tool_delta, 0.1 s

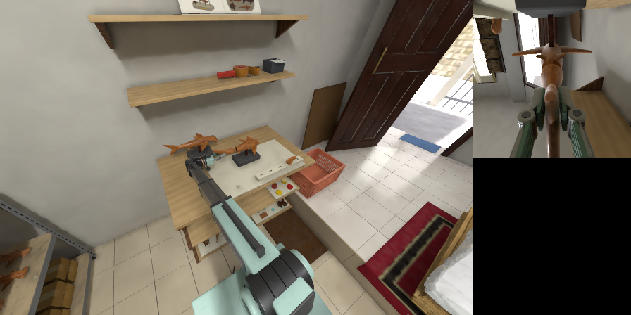R -96 719 838, 86 1 51, -51 0 86, 16. Base. Camera 877, 0 67 74, 100 0 0

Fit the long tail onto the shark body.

R500503509501500500484 B500500500
